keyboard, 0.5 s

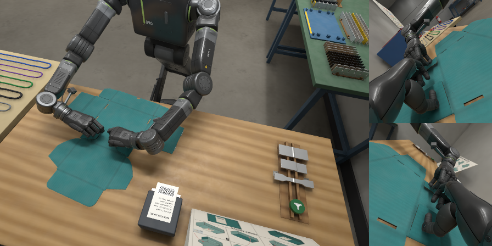R -333 745 455, 39 91 -15, 85 -42 -32, 15, tips 17 25 106, 17 68 108, 6 44 74, -10 40 66, -22 39 60. L -241 746 420, -39 91 14, 85 41 -33, 15, tips 17 -25 106, 17 -68 108, 6 -44 74, -10 -41 66, -21 -39 60. Base. Camera 762, 4 82 57, 100 -5 0

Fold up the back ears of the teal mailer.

R> a21 r49 w14 i2 j5 x2 thumb 0 1 -1 L> d25 r48 s3 k2 l5 x2 thumb 0 -1 0
